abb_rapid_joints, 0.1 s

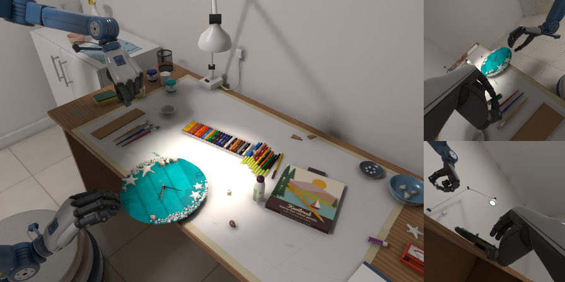R joints -52 12 8 95 26 65 -5, 280 -464 777, 92 -26 -29, 27 -9 96, 35, tips 22 38 176, 29 93 178, 6 94 178, -17 95 173, -39 98 155. L joints 60 17 -82 97 77 -58 -28, 554 -180 895, 1 0 -100, 19 98 0, 1, tips 24 -50 155, 26 -80 156, 9 -64 89, -15 -61 80, -31 -59 72. Torso joints 470. Camera 37 -1117 1551, 56 53 -64, 68 -73 0
T_ROB_R: MoveAbsJ [-51.5,11.6,7.8,95.2,25.7,65.3,-4.8], vmax, fine, tool0;
T_ROB_R: g_MoveTo 34.5;
T_ROB_R: Set_thumb [21.5,37.6,176.3];
T_ROB_R: Set_index [29.4,93.2,177.9];
T_ROB_R: Set_middle [5.5,93.6,177.7];
T_ROB_R: Set_ring [-17.4,95.1,172.7];
T_ROB_R: Set_little [-39.0,98.2,155.3];
T_ROB_L: MoveAbsJ [60.3,16.6,-82.1,96.7,77.3,-58.2,-28.0], vmax, fine, tool0;
T_ROB_L: g_MoveTo 0.6;
T_ROB_L: Set_thumb [24.4,-50.3,154.8];
T_ROB_L: Set_index [25.8,-80.1,156.4];
T_ROB_L: Set_middle [9.4,-64.2,88.5];
T_ROB_L: Set_ring [-14.6,-61.2,79.5];
T_ROB_L: Set_little [-31.0,-59.1,72.3];
Set_torso [470.0];

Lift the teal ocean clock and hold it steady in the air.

T_ROB_R: MoveAbsJ [-50.9,11.8,8.0,95.4,26.0,64.2,-4.9], vmax, fine, tool0;
T_ROB_R: g_MoveTo 29.2;
T_ROB_R: Set_thumb [21.4,40.7,175.8];
T_ROB_R: Set_index [29.4,92.3,177.4];
T_ROB_R: Set_middle [6.1,93.1,177.2];
T_ROB_R: Set_little [-38.9,98.9,155.3];
T_ROB_L: MoveAbsJ [60.3,16.6,-82.1,96.6,77.4,-58.3,-28.1], vmax, fine, tool0;
T_ROB_L: g_MoveTo 0.0;
T_ROB_L: Set_thumb [25.2,-54.8,153.1];
T_ROB_L: Set_index [26.6,-76.8,154.6];
T_ROB_L: Set_middle [9.4,-64.3,88.5];
T_ROB_L: Set_ring [-14.5,-61.0,79.5];
T_ROB_L: Set_little [-30.3,-59.1,72.3];
